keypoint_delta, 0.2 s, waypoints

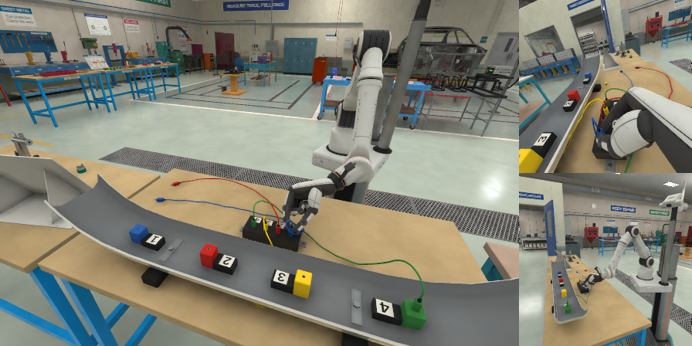R 115 508 580, -36 66 -66, -88 -1 47, 0, tips 22 52 176, 23 82 179, 10 64 89, -14 61 79, -31 59 72. Base. Camera 580, 1 48 88, 100 -2 0

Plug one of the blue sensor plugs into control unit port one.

R500507500t501510497i501490497m500500500r499500500l501500500 B500500500
